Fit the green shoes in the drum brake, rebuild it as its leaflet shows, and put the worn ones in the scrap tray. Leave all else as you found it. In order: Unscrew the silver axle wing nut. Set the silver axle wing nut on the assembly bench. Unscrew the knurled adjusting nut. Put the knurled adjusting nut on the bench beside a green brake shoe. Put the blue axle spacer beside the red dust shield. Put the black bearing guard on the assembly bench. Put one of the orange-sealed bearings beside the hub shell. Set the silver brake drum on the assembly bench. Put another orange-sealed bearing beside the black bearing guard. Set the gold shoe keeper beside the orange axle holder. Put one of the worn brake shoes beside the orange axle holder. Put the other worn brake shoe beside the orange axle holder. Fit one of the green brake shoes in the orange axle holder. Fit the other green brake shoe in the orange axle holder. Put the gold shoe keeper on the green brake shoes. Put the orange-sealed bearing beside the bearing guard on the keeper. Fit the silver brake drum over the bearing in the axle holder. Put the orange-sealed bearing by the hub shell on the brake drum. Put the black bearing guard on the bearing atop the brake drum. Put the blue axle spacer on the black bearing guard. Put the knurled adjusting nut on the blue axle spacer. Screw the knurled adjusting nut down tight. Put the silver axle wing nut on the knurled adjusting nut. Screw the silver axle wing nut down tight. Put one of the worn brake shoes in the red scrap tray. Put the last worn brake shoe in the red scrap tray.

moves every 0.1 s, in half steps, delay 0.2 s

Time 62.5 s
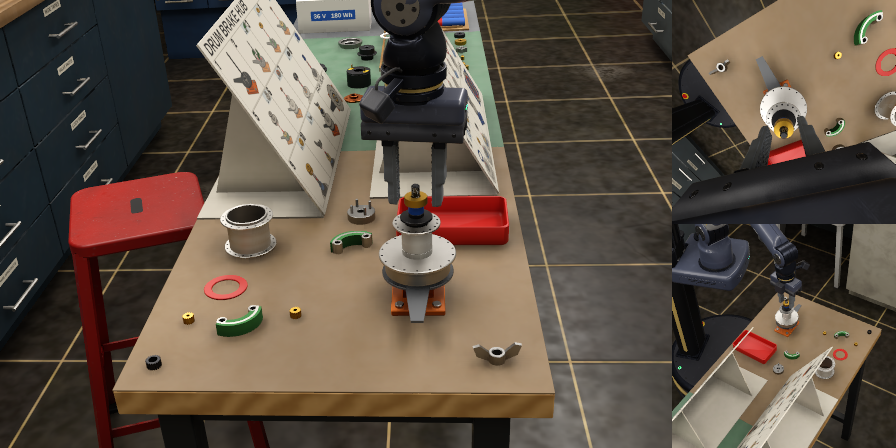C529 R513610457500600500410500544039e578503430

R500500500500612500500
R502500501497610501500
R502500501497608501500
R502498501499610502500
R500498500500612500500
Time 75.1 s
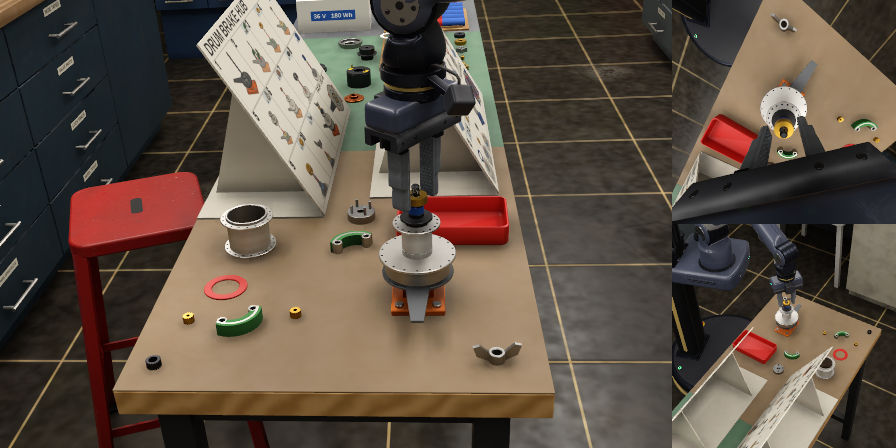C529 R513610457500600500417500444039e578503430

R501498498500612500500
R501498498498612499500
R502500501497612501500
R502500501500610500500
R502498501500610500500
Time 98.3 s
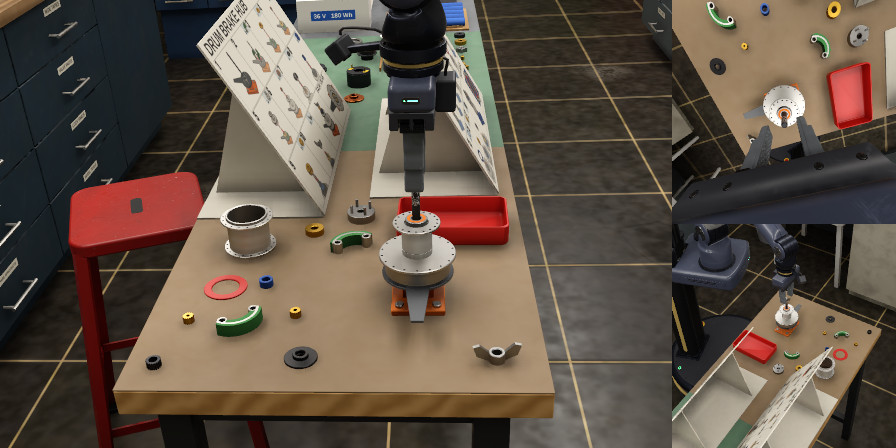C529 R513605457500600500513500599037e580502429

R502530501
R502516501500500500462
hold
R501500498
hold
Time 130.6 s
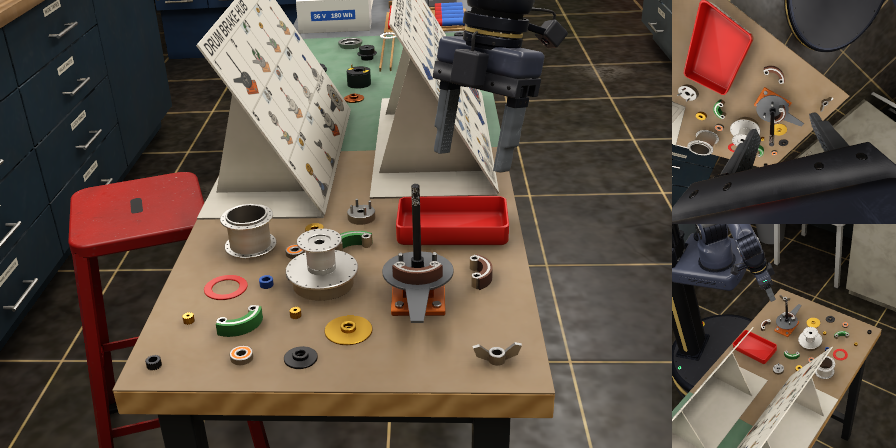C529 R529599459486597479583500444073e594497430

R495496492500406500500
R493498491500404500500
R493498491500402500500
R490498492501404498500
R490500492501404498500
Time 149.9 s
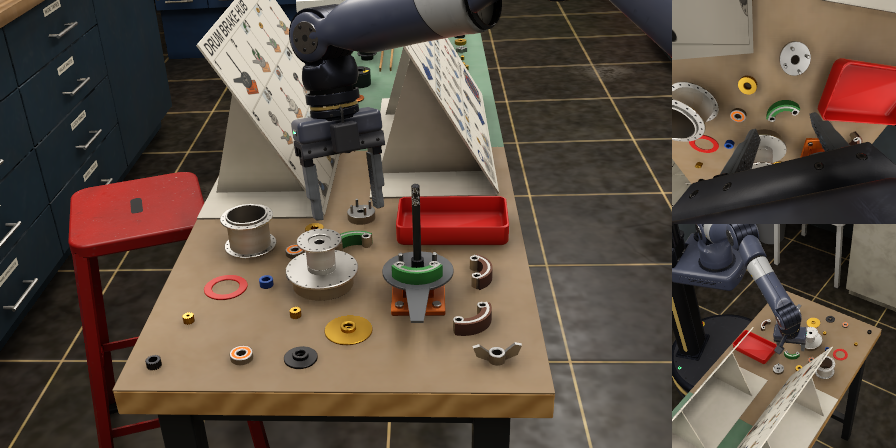C529 R493630489507597475596500529074e553540458

R501548498
R500536500
R500520500
R503508499
hold
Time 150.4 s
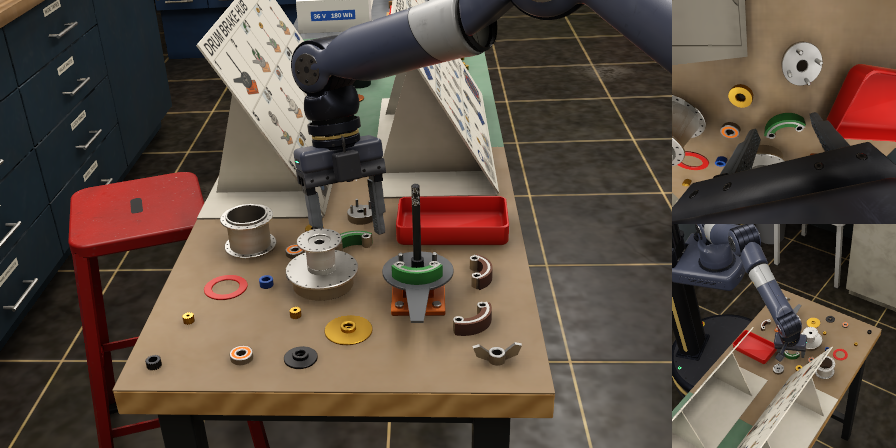C529 R493641488508597475595500530074e551545460

hold
R500498500500500500460
R500498500500500500460
R503498499500500500460
R503498499500500500460
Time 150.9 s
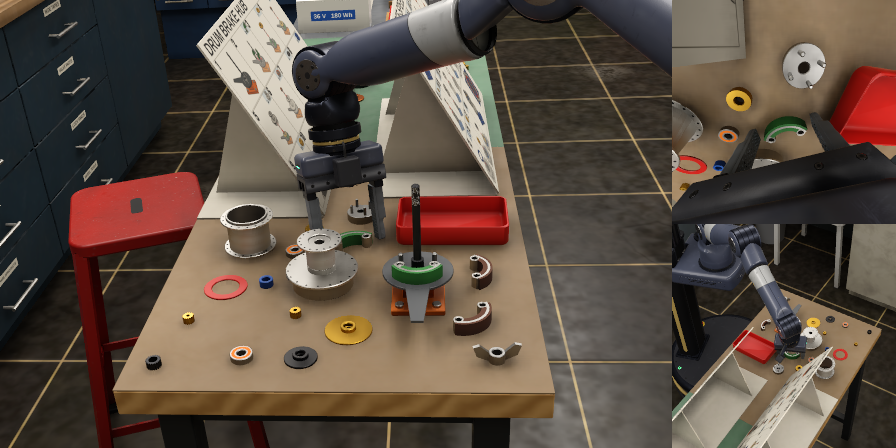C529 R493641488508597475595500530067e551546460

R503498499500500500490
R503498499500500500490
R501498498499500502490
hold
hold
hold
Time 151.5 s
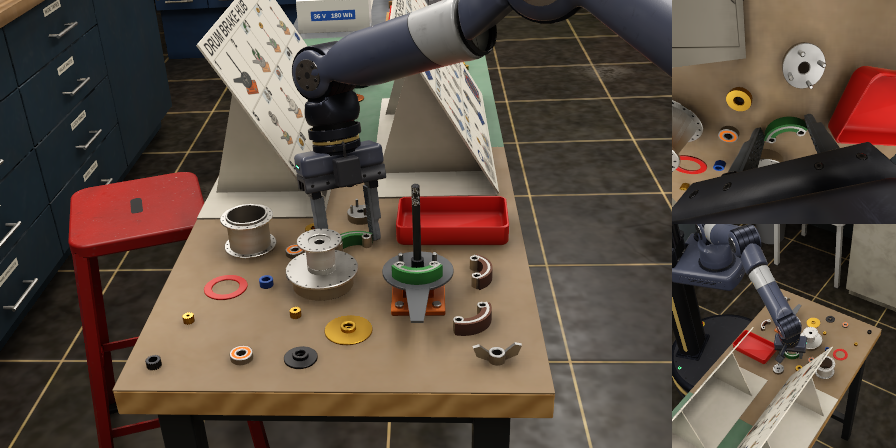C529 R493641488507597475595500530060e551545460

hold
R502484501
R503468499
R510442491
R519426477501502498500
R538434454500518500500
R555456431500534500500
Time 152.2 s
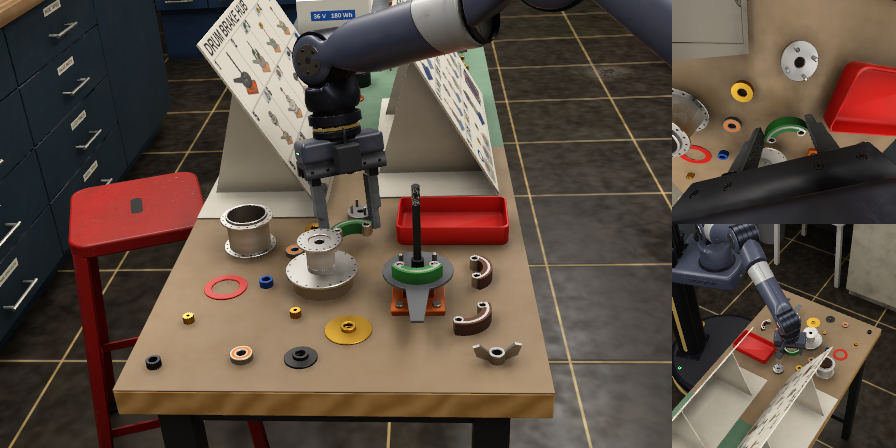C529 R494632487507597475595501530060e554537457

R566472418500538500500
R568482412498538499500
R559492426498532499500
R543502446498524499500
R525516471498512499500
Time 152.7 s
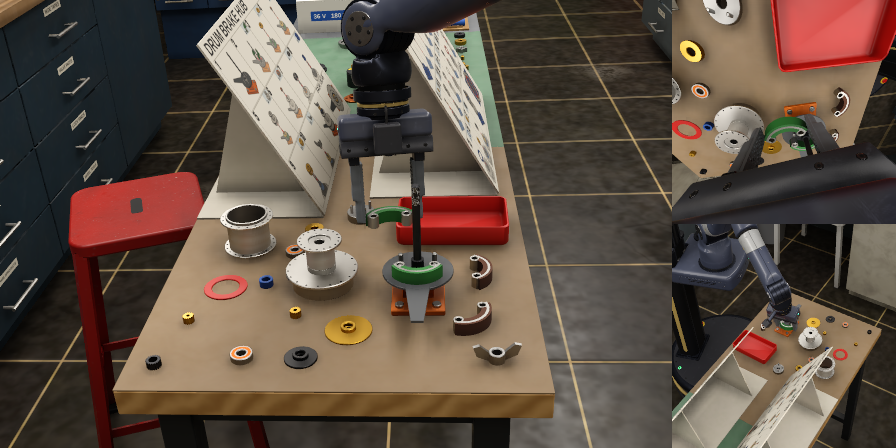C529 R509623467499597474600500499060e569514444

R510524489
R503516497
hold
hold
R500504500
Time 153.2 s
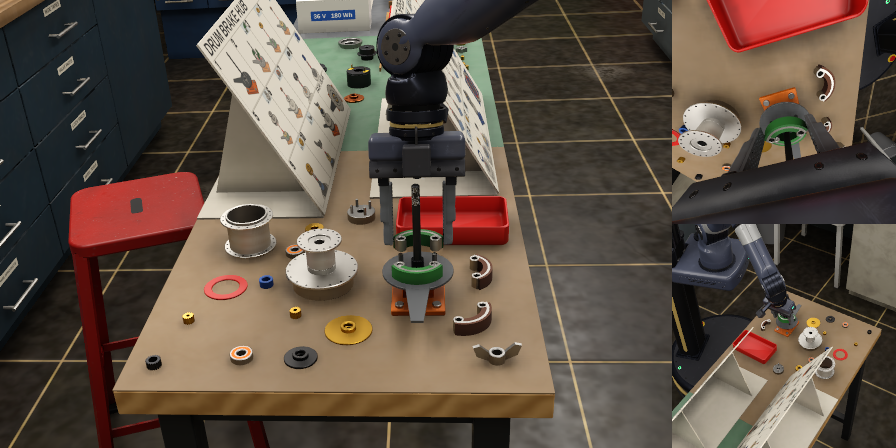C529 R514627462498596474600500491060e569513443

R500510500
R500512500
R502512501
R502514501502502501500
R502516501
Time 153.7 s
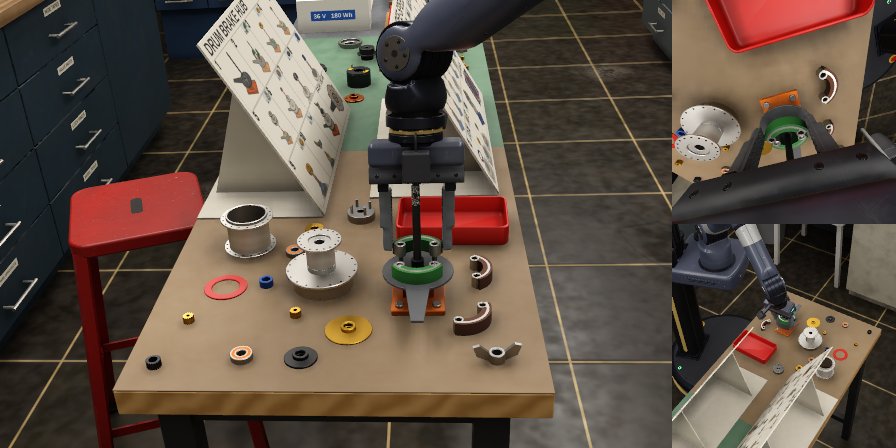C529 R514629462498596474600500491060e568514444

R501512498500500500500
R501508498
hold
hold
R502500501500500500510
R502500501500500500511
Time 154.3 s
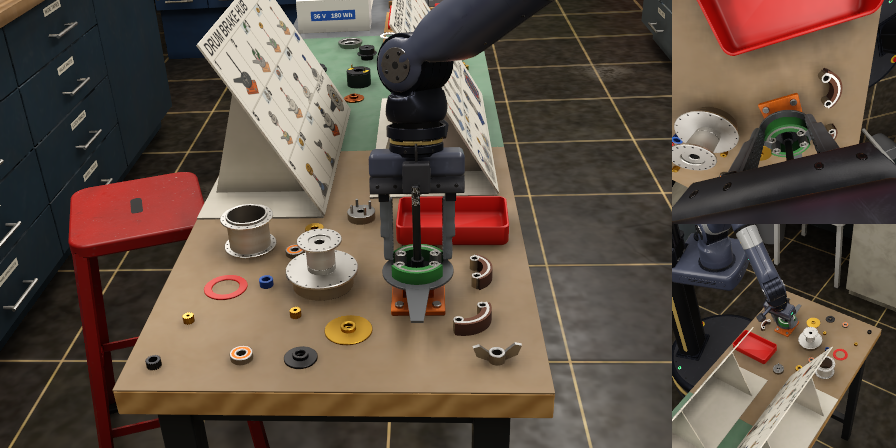C529 R514632462498597474600500491060e567515445

hold
R501498498
hold
R501496498
R502484501
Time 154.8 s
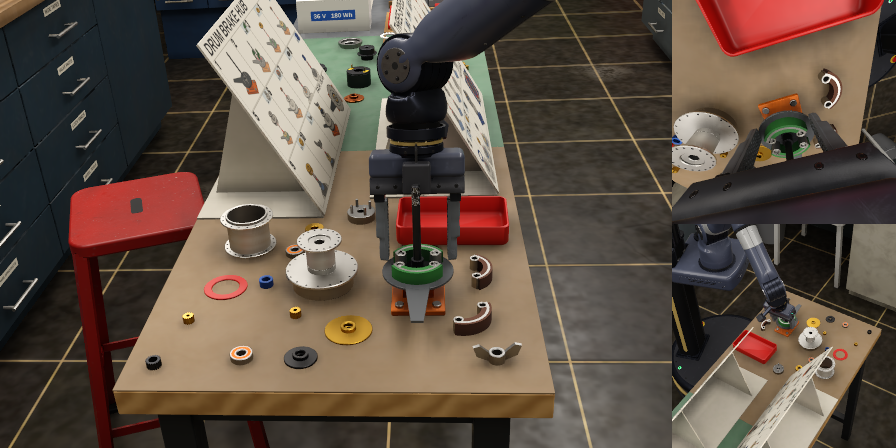C529 R514632462498597474600500491071e567515445

R501470503500500500460
R502458511
R504458523
R502472541
R499490551500496500500
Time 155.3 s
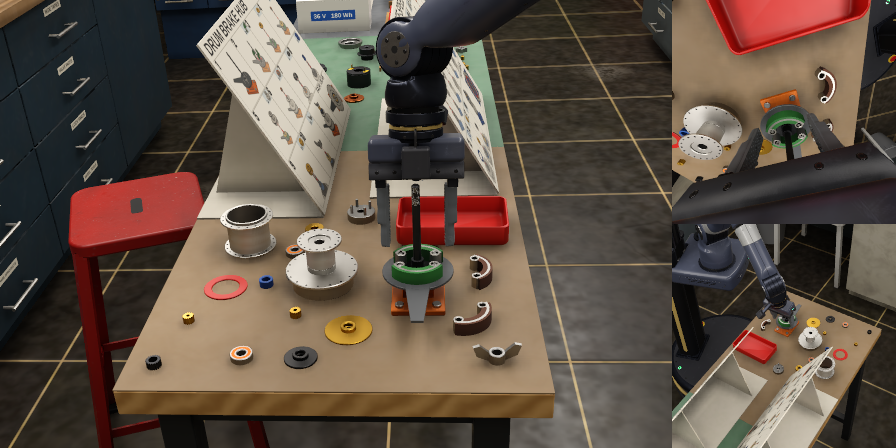C529 R514626463498597474600500491061e569513444

R496502535498478499500
R489502507497458501500
R479502475496434501500
R472502454492414497500
R466504441493404495500
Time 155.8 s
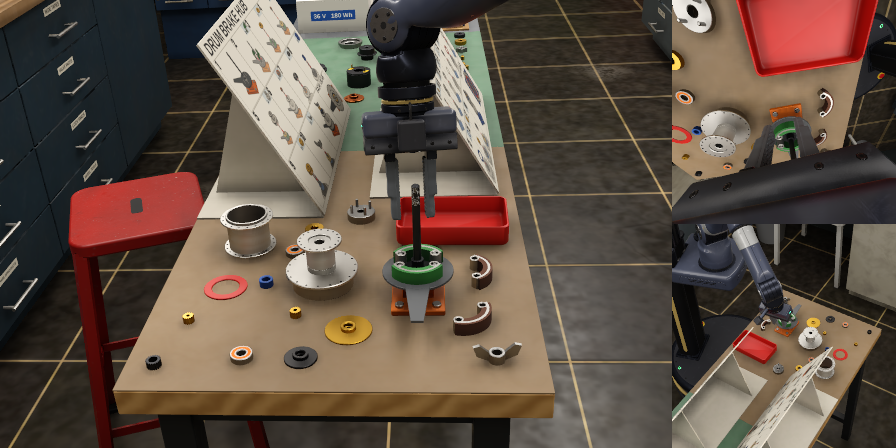C529 R512623471503596473599500513031e566517447

R465504438494404494500
R463504438494402494500
R464504440496404492500
R464504442498404493500
R463508444499406491500
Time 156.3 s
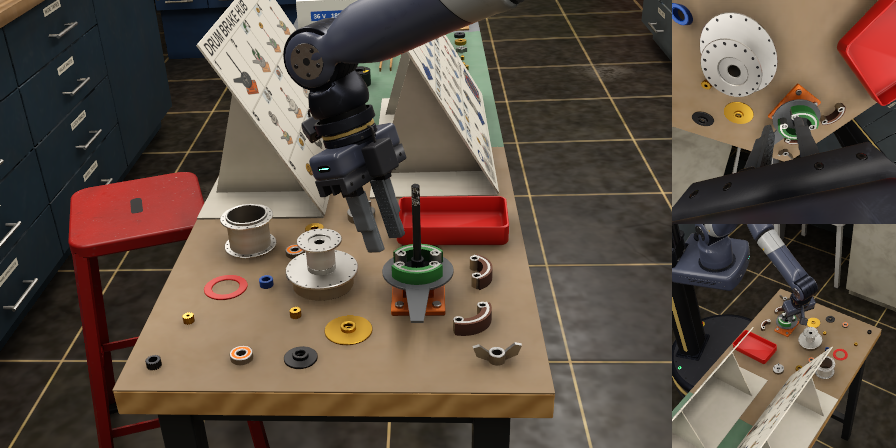C529 R503624456529594480557500582031e554525440

R467520452499418491500
R473532463500436494500
R485534482501464498500
R496530492
R501518498
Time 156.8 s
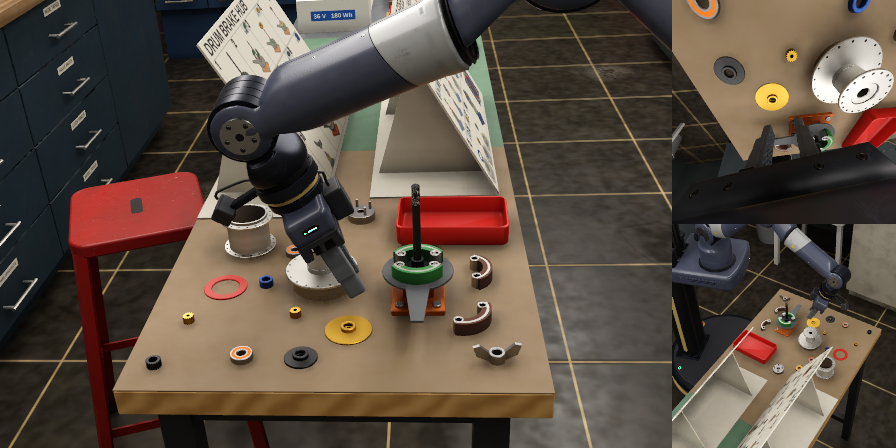C529 R493630442541591510476500597031e542535424

hold
R502498501500500500500
hold
R502500501
R503508499
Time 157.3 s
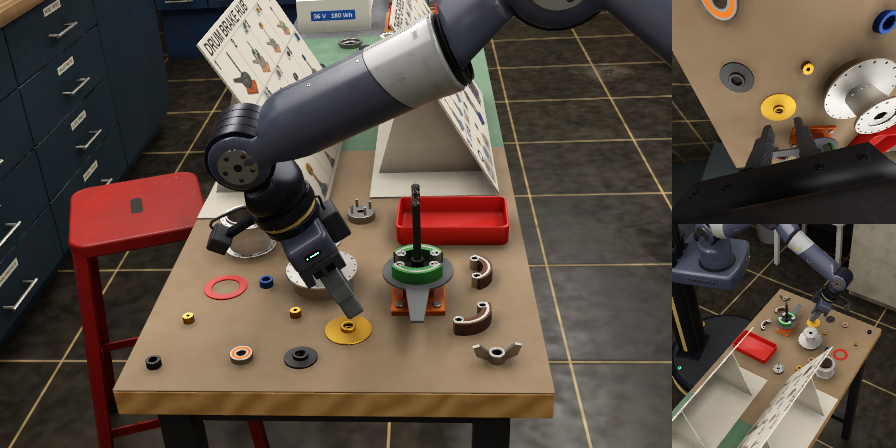C529 R493633442541591511474500597031e541536424

R503516499
R501524496
R501528496
R503522499
R502512501
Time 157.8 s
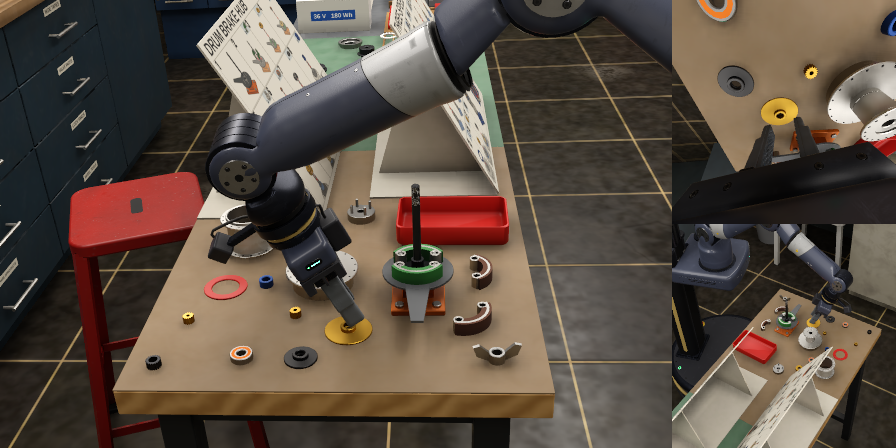C529 R493637441541591511474500597031e540538424

hold
hold
R503498499500500500469
hold
hold
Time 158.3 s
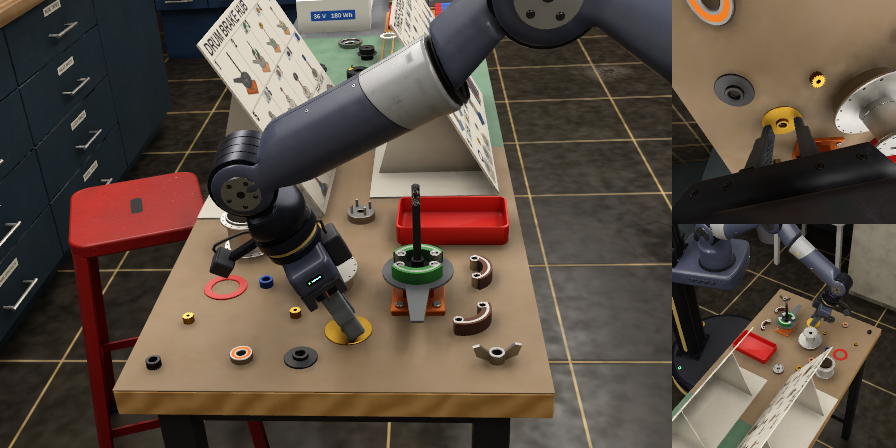C529 R493641441541591511474500597031e539540424

hold
hold
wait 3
R503500503
hold
hold
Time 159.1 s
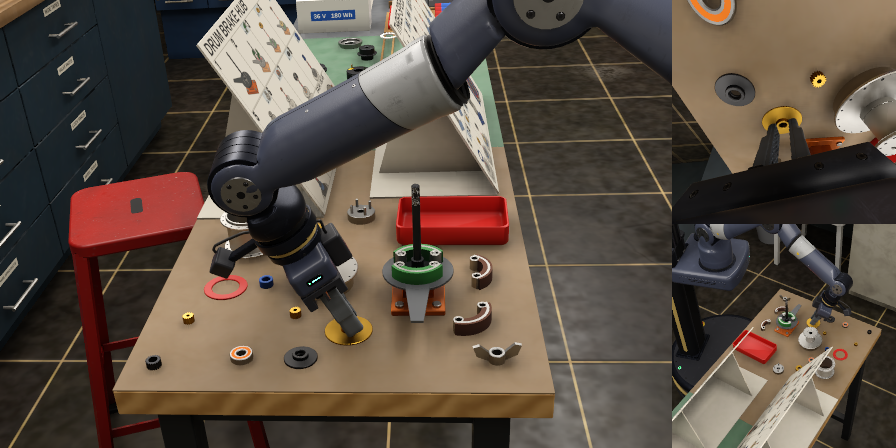C529 R493640441541591511474500597017e539540424

hold
R502484501
R502466501
R503436499
R504410499
R506388502
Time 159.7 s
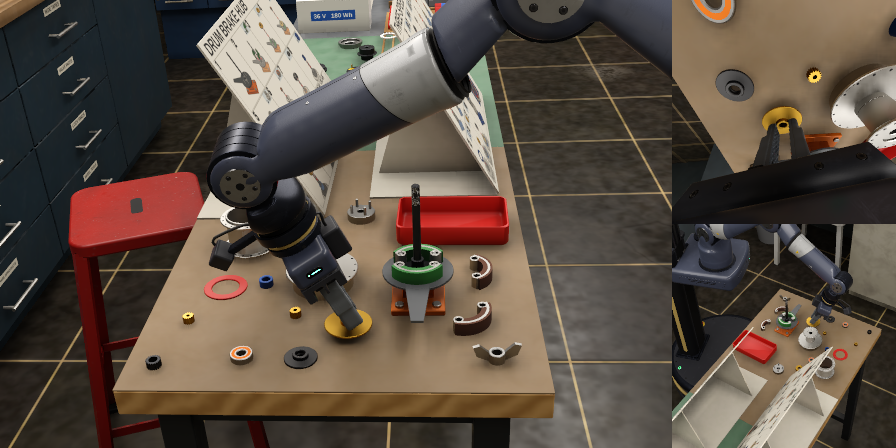C529 R493636441541591511474500597017e542536424

R511378506
R525382518500504500500
R546396532500512500500
R568422548500534500500
R579454557500552500500
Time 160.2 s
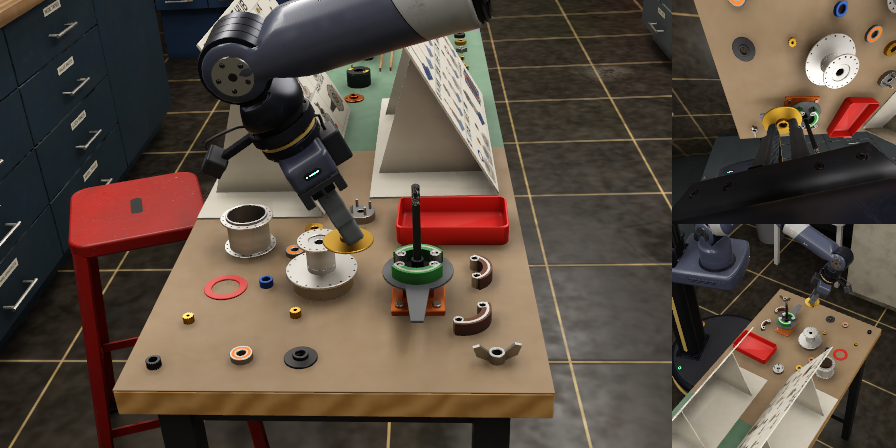C529 R497605444541591510477500597017e554520425

R573482552499548497500
R554502539499532497500
R530520524500516500500
R512526509
R504518501
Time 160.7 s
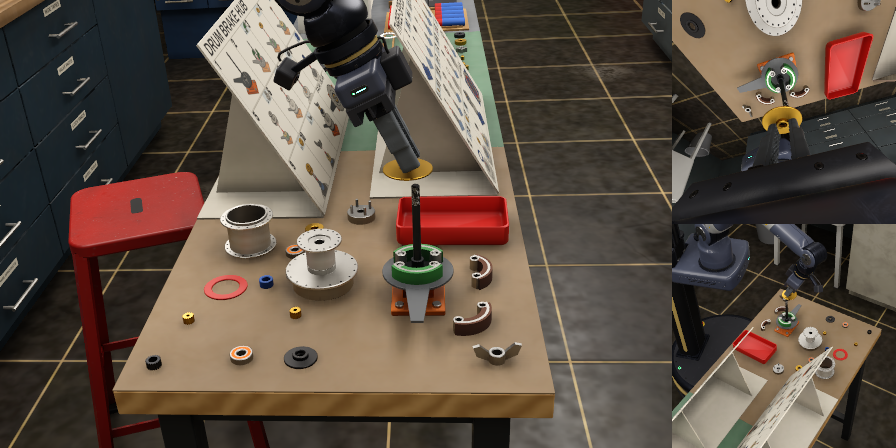C529 R514598457542591495512500599017e564513433

hold
hold
R501504498
R501510498500502500500
R500514500
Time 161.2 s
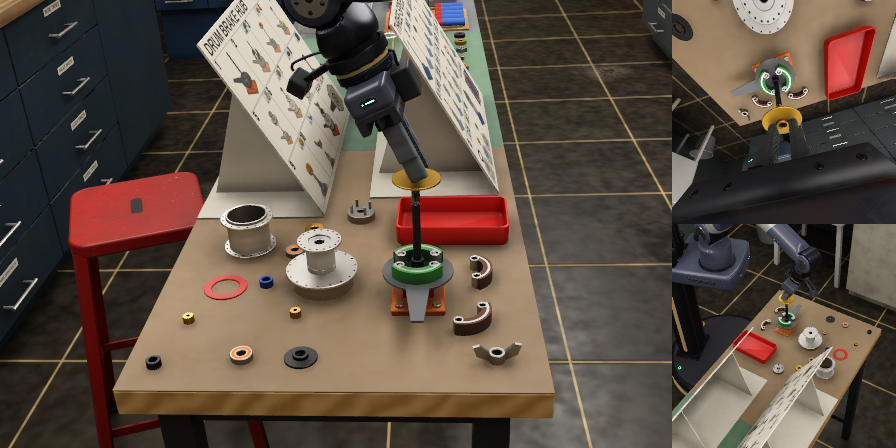C529 R514601457542591494513500599017e563513433

R500520500
R503534499
R502548501
R502554501
R500556500
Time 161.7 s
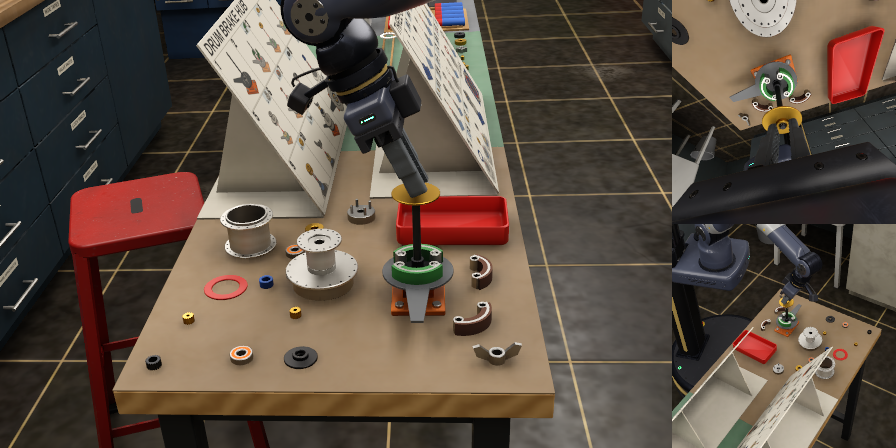C529 R514608457542591494514500599017e561516434

R500554500
R503554499
R502542501
R502528501
R502516501
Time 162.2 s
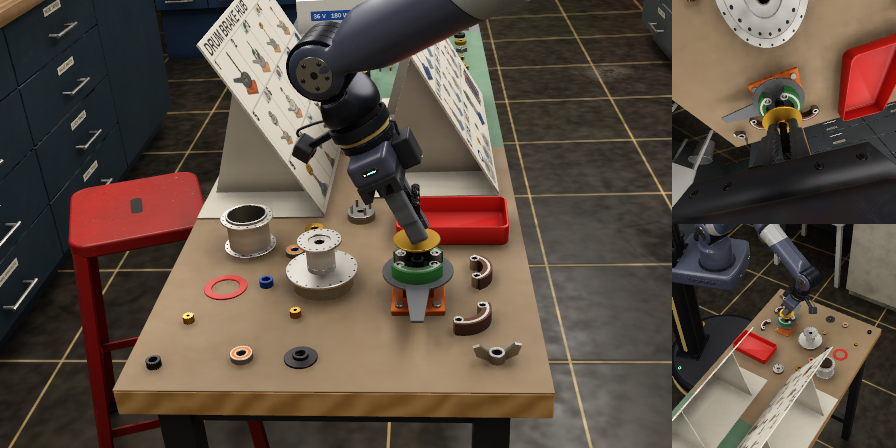C529 R514622457542591494514500599017e556521436

R502510501
hold
hold
R502500501500500500510
R500498500500500500511
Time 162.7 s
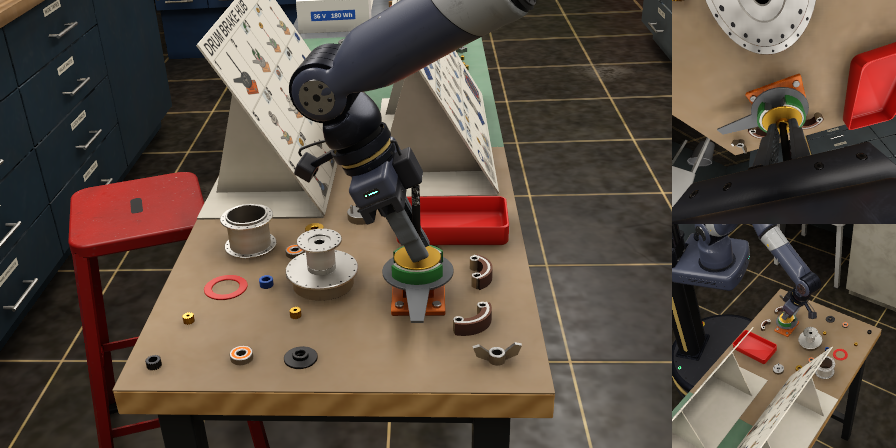C529 R514627457542591494514500599017e554523436

hold
R503494499
R503484499
R500472500500500500510
R494460500
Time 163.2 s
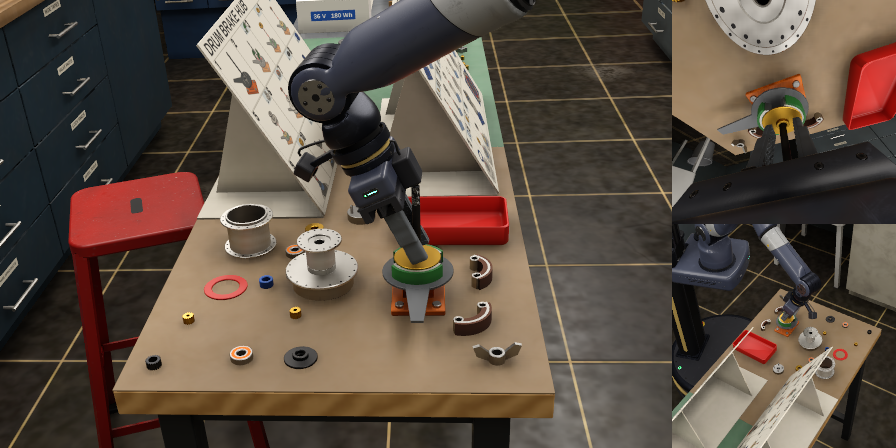C529 R514626457542591494514500599028e555522436

R480456501
R452472502
R425492500500494500500
R416506486500466500500
R417508472502436501500
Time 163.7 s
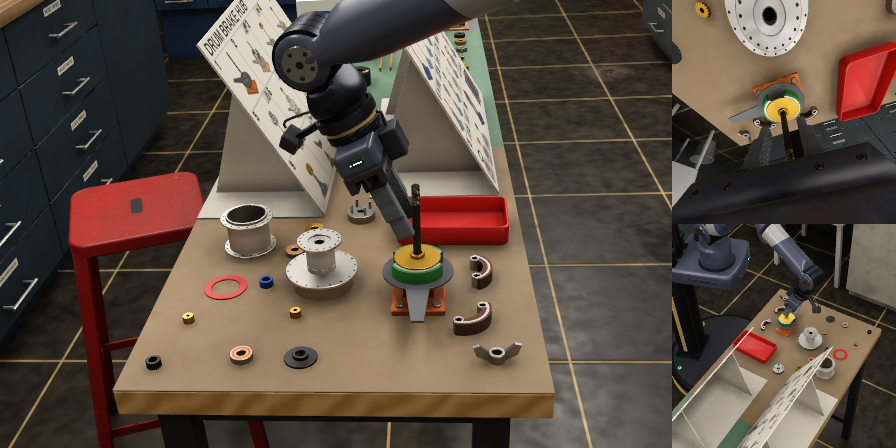C529 R506618457542591494513500599038e551526436

R420512458502416501500
R422514450502408501500
R424514445502406501500
R424514445500406500500
R422514444500406500500
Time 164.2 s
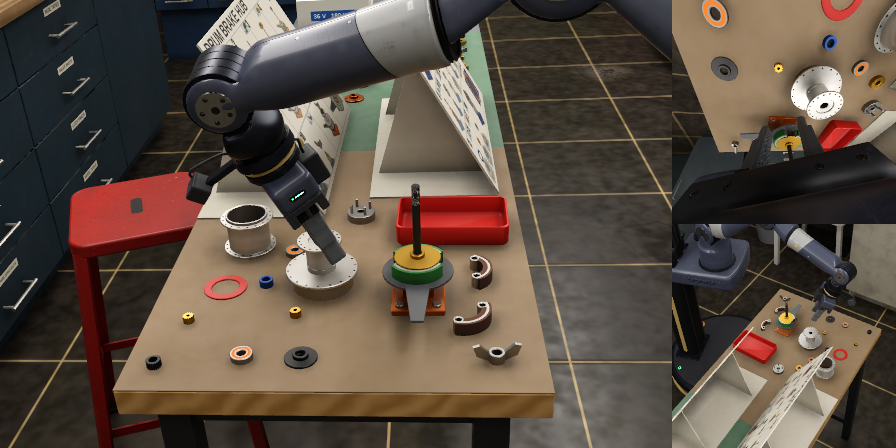C529 R485621449538591519455500589038e542536425

R422518444502408501500
R436528453501426503500
R455540466499446502500
R476540483500470500500
R493530495
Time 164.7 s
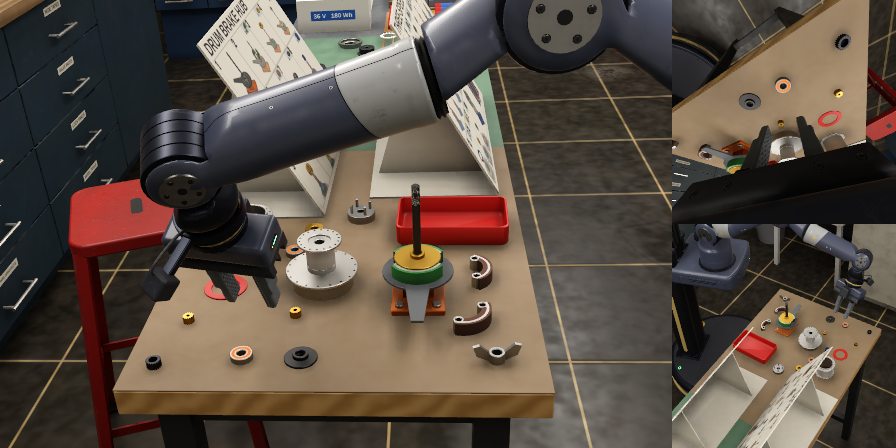C529 R464628433509591541402500522038e537543410

R500516500499500502500
hold
hold
R502508501
R500518500
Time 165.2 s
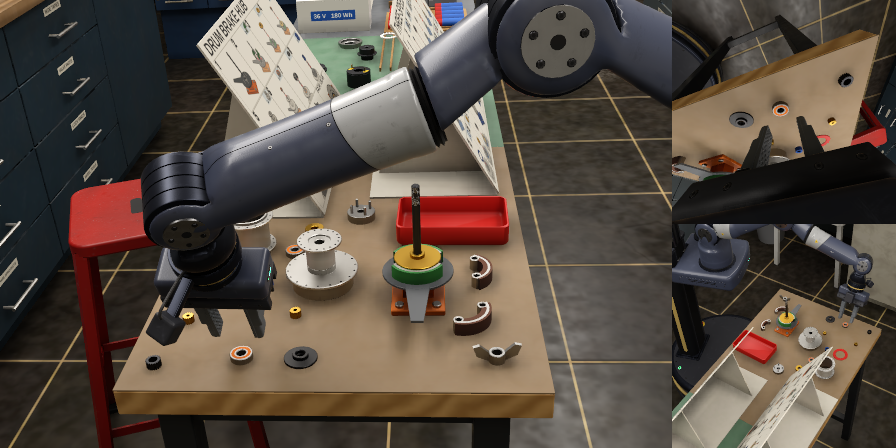C529 R462634432506591542401500513038e536545410

R501528498
R503532499
R502524501
R502512501
R502504501
